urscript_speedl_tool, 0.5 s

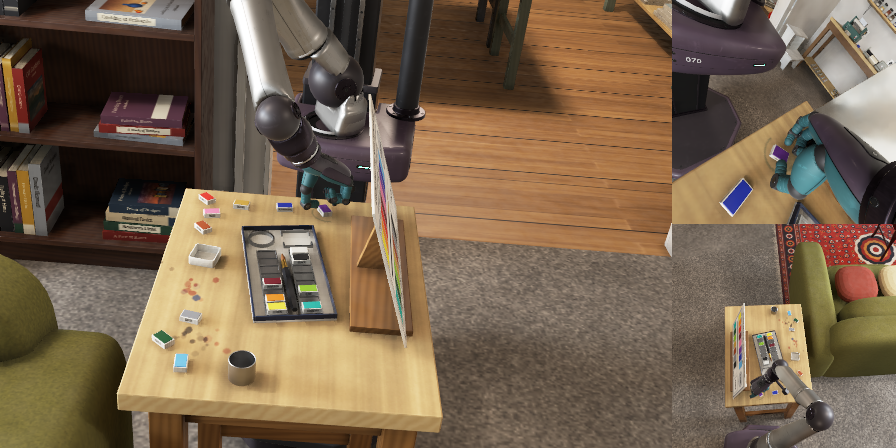R 50 808 1379, 0 100 -1, 91 0 42, 13, tips 18 27 106, 17 67 108, 7 43 74, -10 41 66, -22 39 60. Base. Camera 818, 4 52 85, 100 -9 0

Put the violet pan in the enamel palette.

speedl(in_tool([0.001, 0.000, 0.014, -0.01, 0.00, 0.01]), a=5)
rq_move(241)
set_thumb([0.000, 0.008, 0.000])
set_index([0.002, -0.015, 0.000])
set_middle([0.000, 0.000, 0.000])
set_ring([0.000, 0.000, 0.000])
set_little([0.000, 0.000, 0.000])
set_base([0.000, 0.000, 0.000])
